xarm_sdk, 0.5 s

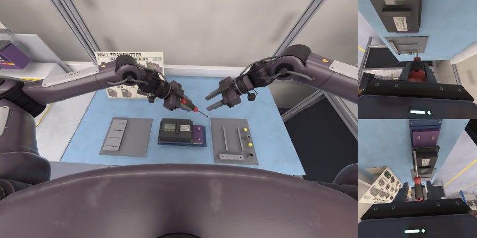R 446 -134 265, 0 67 -74, -100 0 0, 48. L 446 -45 247, 0 -73 -69, 99 -10 10, 33. Base. Head 0 60. Camera 123 -1 690, 49 0 -87, 0 -100 0
right.set_servo_cartesian([445.6, -133.9, 264.7, 179.6, 42.0, -90.3])
right.set_gripper_position(367)
left.set_servo_cartesian([446.2, -44.9, 247.2, 171.4, 46.0, 78.3])
left.set_gripper_position(253)
base.move(0.0, 0.0, 0.0)
head.move(0.1, 60.2)

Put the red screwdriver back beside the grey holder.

right.set_servo_cartesian([445.6, -115.1, 265.6, 179.8, 42.2, -90.2])
left.set_servo_cartesian([445.5, -45.1, 243.2, 180.1, 48.3, 90.0])
left.set_gripper_position(0)
